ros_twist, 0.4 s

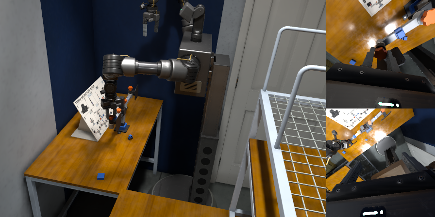R 330 -81 1481, 0 0 -100, -40 -92 0, 110. L 497 204 1023, 0 0 -100, -78 -62 0, 32. Base. Camera 34 1718 2013, 9 -86 -50, -99 -14 7

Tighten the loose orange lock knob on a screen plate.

right_twist: {linear: {x: 0.000, y: 0.000, z: 0.000}, angular: {x: 0.00, y: 0.00, z: 0.00}}
right_gripper: {position: 0.110}
left_twist: {linear: {x: 0.000, y: 0.002, z: 0.000}, angular: {x: 0.00, y: 0.00, z: -1.68}}
left_gripper: {position: 0.000}
cmd_vel: {linear: {x: 0.000, y: 0.000}, angular: {z: 0.000}}
